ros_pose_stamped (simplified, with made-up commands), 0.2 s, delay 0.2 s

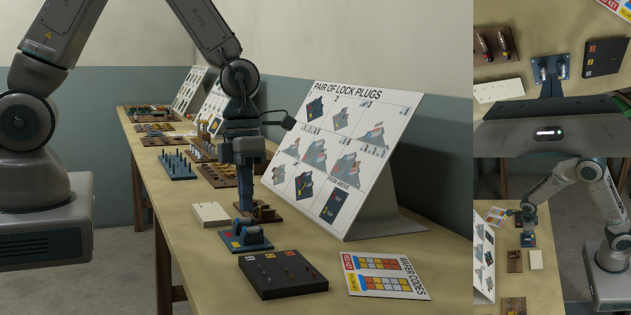R 443 -175 66, 0 -20 -98, 1 -98 20, 1. Camera 205 -948 331, 27 94 -22, 96 -27 0
pose: {position: {x: 0.4428, y: -0.1751, z: 0.0664}, orientation: {x: 0.995, y: 0.007, z: 0.000, w: 0.100}}
gripper: {position: 0.0008}

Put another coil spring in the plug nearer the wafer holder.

pose: {position: {x: 0.4500, y: -0.2012, z: 0.0509}, orientation: {x: 0.988, y: 0.006, z: 0.001, w: 0.152}}
gripper: {position: 0.0000}
